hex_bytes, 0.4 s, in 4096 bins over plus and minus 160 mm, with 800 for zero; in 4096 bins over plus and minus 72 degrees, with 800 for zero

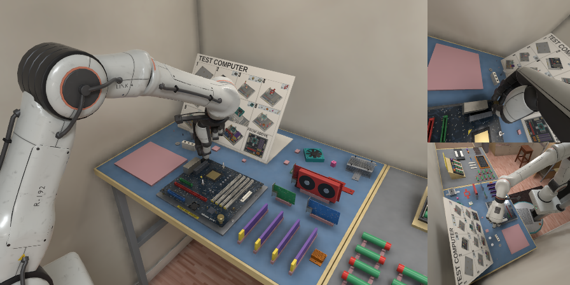R -53 614 856, -1 100 -1, -26 1 97, 6, tips 21 53 175, 34 79 178, 8 80 177, -14 57 86, -30 57 78. Base. Camera 667, -2 56 83, 100 4 0

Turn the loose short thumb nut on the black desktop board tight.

8027FE7FF7FD7FAACAFFF8008008008008008008008008007F58097CF7FB80F7D7800800800
